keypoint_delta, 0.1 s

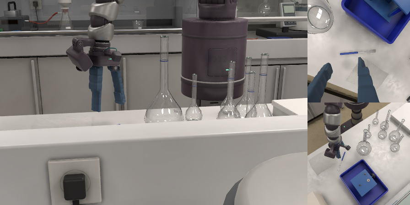R -184 359 1131, -8 99 -9, -63 -12 -76, 94. Camera 439, 0 29 96, 100 0 0

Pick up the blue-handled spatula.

R499509495503503490487497506
